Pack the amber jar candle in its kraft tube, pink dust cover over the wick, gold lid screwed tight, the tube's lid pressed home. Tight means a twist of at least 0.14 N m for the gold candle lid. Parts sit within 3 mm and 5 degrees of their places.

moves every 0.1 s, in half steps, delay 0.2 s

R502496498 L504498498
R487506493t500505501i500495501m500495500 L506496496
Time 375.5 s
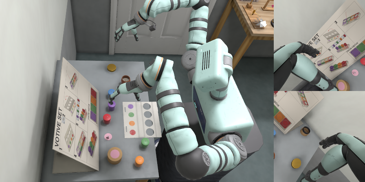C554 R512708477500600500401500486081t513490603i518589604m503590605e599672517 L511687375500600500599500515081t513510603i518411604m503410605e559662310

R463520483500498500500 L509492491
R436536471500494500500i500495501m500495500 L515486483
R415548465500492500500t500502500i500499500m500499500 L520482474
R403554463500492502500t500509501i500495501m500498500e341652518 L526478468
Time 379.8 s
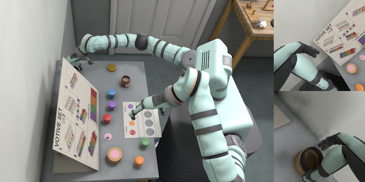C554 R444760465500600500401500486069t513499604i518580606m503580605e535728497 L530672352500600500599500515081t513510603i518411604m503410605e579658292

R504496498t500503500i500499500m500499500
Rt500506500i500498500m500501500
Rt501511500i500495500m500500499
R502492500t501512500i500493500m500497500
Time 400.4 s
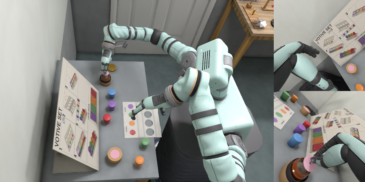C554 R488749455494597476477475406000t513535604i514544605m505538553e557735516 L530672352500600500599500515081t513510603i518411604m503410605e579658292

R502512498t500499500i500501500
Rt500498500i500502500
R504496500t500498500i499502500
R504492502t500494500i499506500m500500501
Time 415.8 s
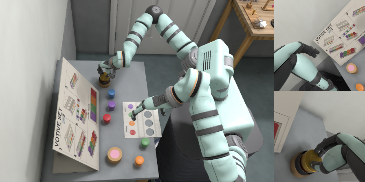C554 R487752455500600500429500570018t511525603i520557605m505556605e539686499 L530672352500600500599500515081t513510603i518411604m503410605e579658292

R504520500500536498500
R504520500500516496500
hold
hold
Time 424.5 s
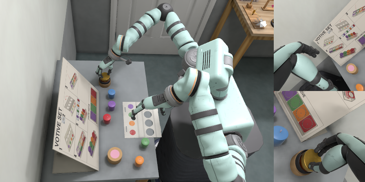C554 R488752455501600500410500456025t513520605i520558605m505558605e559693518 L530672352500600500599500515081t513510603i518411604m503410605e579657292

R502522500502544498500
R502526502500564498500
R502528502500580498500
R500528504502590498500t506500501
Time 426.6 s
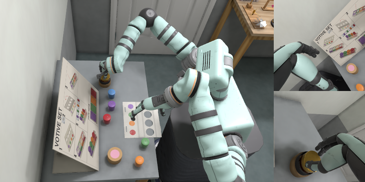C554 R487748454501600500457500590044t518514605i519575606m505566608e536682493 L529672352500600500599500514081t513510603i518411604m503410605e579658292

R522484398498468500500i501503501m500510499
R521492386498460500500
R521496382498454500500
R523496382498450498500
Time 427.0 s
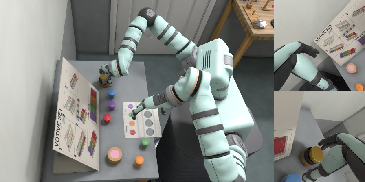C554 R491744436501600500440501580076t513495605i520585605m505584606e531679482 L530671352500600500599500515081t513510603i518411604m503410605e579657292

R525496382498448500500
R525496382498446500500
R525498382496446500500
R523500384496446500500
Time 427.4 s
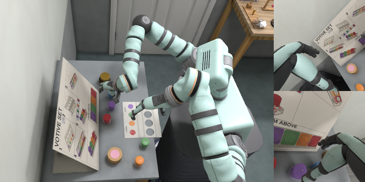C554 R496743410501600500415501552077t513495605i520584605m505584605e526681468 L530672352500600500599500515081t513510603i518411604m503410605e579657292

R523502384496446500500
R523502382496448500500e481550435
R523502382496450500500
R523506386496454500500
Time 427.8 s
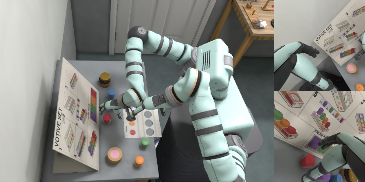C554 R501744384502600500401502515077t513495605i520584605m505584605e522688453 L530672352500600500599500515081t513510603i518411604m503410605e579657292

R522508390498460500500
R519510406498468502500
R515512433496478502500
R509510461496488500500
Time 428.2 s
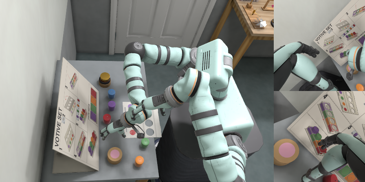C554 R505746360502600500402502482077t513495605i520584605m505584605e522695437 L530672352500600500599500515081t513510603i518411604m503410605e579657292

hold
hold
hold
hold
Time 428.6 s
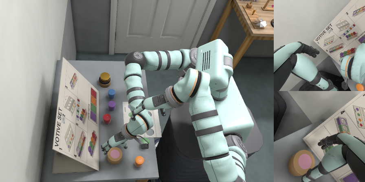C554 R507747352502600499403502475077t513495605i520584605m505584605e522698434 L530672352500600500599500515081t513510603i518411604m503410605e579657292

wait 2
R500498504
hold
R500496504
hold
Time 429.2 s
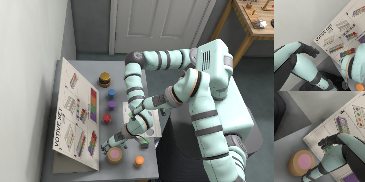C554 R506748352502600499403502475077t513495605i520584605m505584605e522698434 L530672352500600500599500515081t513510603i518411604m503410605e579657292

hold
R504524498502498502500
R504550494502496504500
R504556496
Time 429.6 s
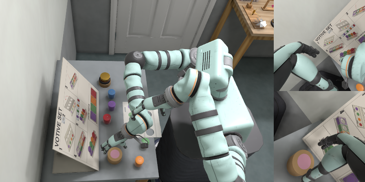C554 R506750352502600499403501474077t513495605i520584605m505584605e522699433 L530672352500600500599500515081t513510603i518411604m503410605e579657292

R502548500500500502500t500501500i500497500m500498500
R502528502t500507500i500492500m500492500
R502510502t500510500i500488500m500488500
Rt500510500i500489500m500488500
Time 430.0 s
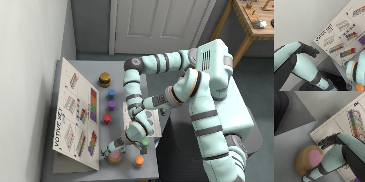C554 R506760351500600500404500473072t513497605i520581606m505582605e522706432 L530672352500600500599500515081t513510603i518411604m503410605e579657292

Rt500509499i500496500m500495500
Rt500501500i500501500m500500499
Rt500505500i500498500m500499499
R502492504t500509501i499495500m500495499
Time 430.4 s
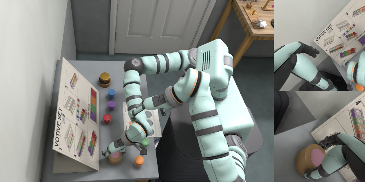C554 R506761351500600500404500473060t513503604i520575605m505575605e522706432 L530672352500600500599500515081t513510603i518411604m503410605e579657292

R502478506t501511501i499494500
R501462514t501513500i499492500m500493500
R495456541t501512500
R488456573
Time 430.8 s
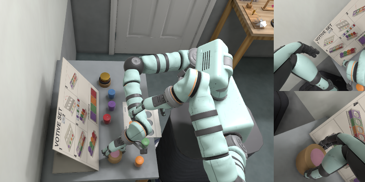C554 R506757352500600500404500473058t513503605i520574605m505574605e521703433 L530672352500600500599500515081t513510603i518411604m503410605e579657292

R484456598
R481460612i500493500
R481466618
R481470618
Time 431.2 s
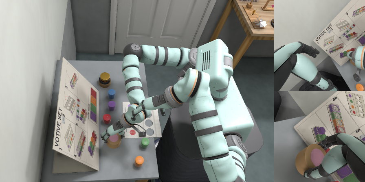C554 R503748371500600499404499473058t513503605i520574605m505574605e520697453 L530672352500600500599500514081t513510603i518411604m503410605e579657292

R481472620
R479474620
R479476620
R479478620
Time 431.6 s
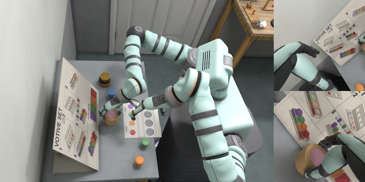C554 R498742397500600499404500473058t513503605i520574605m505573605e525695479 L530672352500600500599500514081t513510603i518411604m503410605e579658292

R479480620502500500500
R481482620
R481484620
R479486618
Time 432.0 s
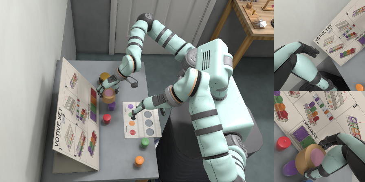C554 R494738423500600499404500473058t513503605i520574605m505573605e538695502 L530672352500600500599500514081t513510603i518411604m503410605e579658292

R481492614
R482498606
R486508581
R492516553
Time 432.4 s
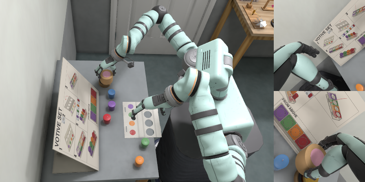C554 R489737448500600499404500473058t513503605i520574605m505573605e555694516 L530672353500600500599500514081t513510603i518411604m503410605e579658292

R498510524
hold
hold
hold
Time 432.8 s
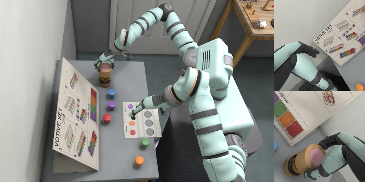C554 R488740456500600500404500473058t513503605i520574605m505573605e559694518 L530672353500600500599500515081t513510603i518411604m503410605e579658292

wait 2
R502498498
R502496496
R504496496
hold
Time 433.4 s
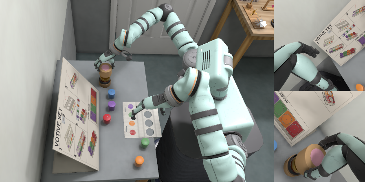C554 R488740455500600500404500473058t513503605i520574605m505573605e559694518 L530672353500600500599500514081t513510603i518411604m503410605e579658292

hold
hold
R500516498
R498534496
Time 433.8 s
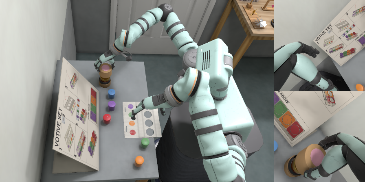C554 R488740455500600500404500473058t513503605i520574605m505573605e559694518 L530672352500600500599500515081t513510603i518411604m503410605e579658292

R498536496
R502530500
R504526500
R504524500
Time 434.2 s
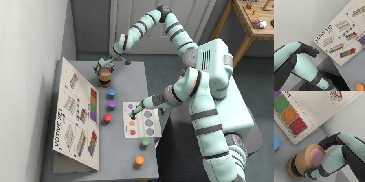C554 R487748455500600500404500473058t513503605i520574605m505574605e558696518 L530672352500600500599500515081t513510603i518411604m503410605e579658292

R502522498
R502520498
R502510500
R502500500
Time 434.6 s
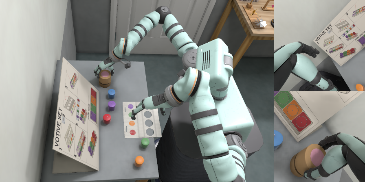C554 R487753455500600500404500473058t513503605i520574605m505574605e557698518 L530672352500600500599500515081t513510603i518411604m503410605e579658292

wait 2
Rt500506500i499497500m500497500
R502494498t500499500i500499500m500499500
Ri500501500m500501500
Rt500499500i500502500m500502500
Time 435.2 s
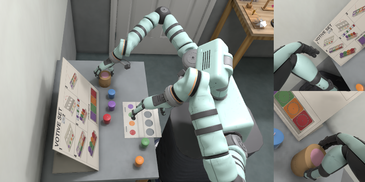C554 R487754455500600500404500473059t513502605i520574605m505574605e557698518 L530672352500600500599500515081t513510603i518411604m503410605e579658292

R502496500t500499500i500503500m500503500
R502494500t500498500i500503500m500503500
R502486500t500497500i500504500m500504500
R504478500t500502500i500497500m500497500
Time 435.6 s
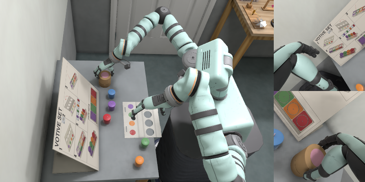C554 R487754455500600500404500473063t513500605i520576605m505576605e557698518 L530672352500600500599500515081t513510603i518411604m503410605e579658292

R504474498t500509500i500490500m500490500
R502474498t500511500i500488500m500488500
R502480500t500511500i500496500m500495500
R502488500t500503500i500496500m500496500
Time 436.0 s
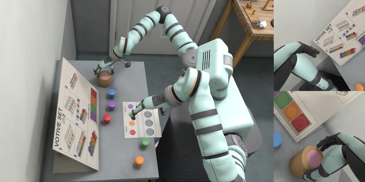C554 R487750455500600500404500473055t513504605i520572605m505572605e558697518 L530672352500600500599500515081t513510603i518411604m503410605e579658292

Rt500503500
R502498500t500500499i500499500m500499500
Rt500505499i500498499m500497499
Rt500502500i500499500m500499500
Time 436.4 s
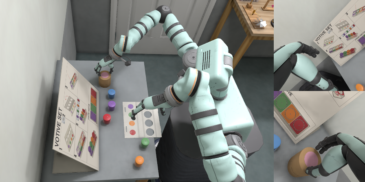C554 R487748455500600500404500473044t513510605i520566605m505566605e558696518 L530672352500600500599500515081t513510603i518411604m503410605e579658292

Rt500504500i500497500m500497500
Rt500500501i500500501m500501500
R502498498
R502504498t500499500i500501500
R502508500
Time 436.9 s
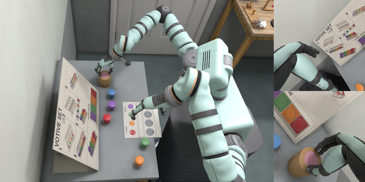C554 R487748455500600500404500473039t513513605i520565606m505565605e558696518 L530672352500600500599500515081t513510603i518411604m503410605e579658292

R502510500
R502510500
R502514500
R502520500
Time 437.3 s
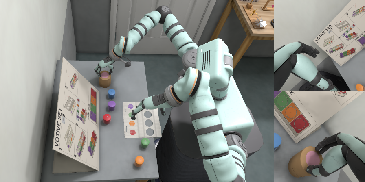C554 R487750455500600500404500473040t513513604i520565605m505566605e558697518 L530672352500600500599500515081t513510603i518411604m503410605e579657292

hold
hold
hold
R502518500i500501500m500500501
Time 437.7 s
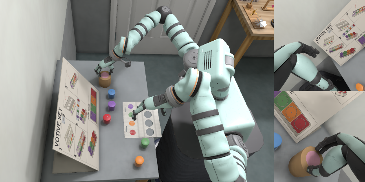C554 R487750455500600500404499473040t512513604i520565605m505566605e557697518 L530672352500600500599500515081t513510603i518411604m503410605e579658292

R500494500500500500500t500498501i500504500m501503501
R506462502t501491501i500511500m501510501
R516424501t500485500i500516500m501516500
R542402503502500500500i500512500m500512500
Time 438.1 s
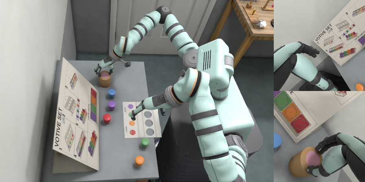C554 R487747455500600500404500473047t512510605i520569605m506569606e558696518 L529672352501600500599499515081t513510603i518411604m503410605e579658292

R561400505i500506500
R555418506i500501500
R539444505t500499500
R520472502
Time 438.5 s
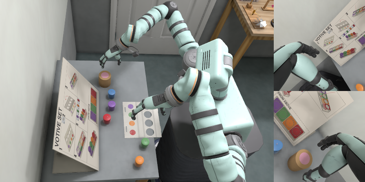C554 R497728456499600500404500473070t512498604i520581605m506581606e566689520 L531671352500600500599500515081t513510603i518411604m503410605e579657292

hold
hold
hold
hold
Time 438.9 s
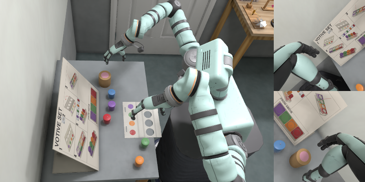C554 R500725456500600500404500473071t512498604i520581605m506581606e568688521 L530672352500600500599500515081t513510603i518411604m503410605e579658292

hold
hold
hold
hold
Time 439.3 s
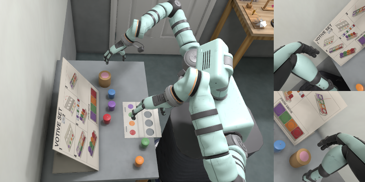C554 R500725456500600500404500473071t512498605i520581605m506581606e568688521 L530672352500600500599500515081t513510603i518411604m503410605e579658292

hold
hold
hold
hold
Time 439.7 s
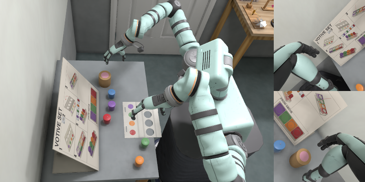C554 R500725456500600500404500473071t512498605i520581605m506581606e568688521 L530672352500600500599500515081t513510603i518411604m503410605e579658292

hold
hold
hold
hold
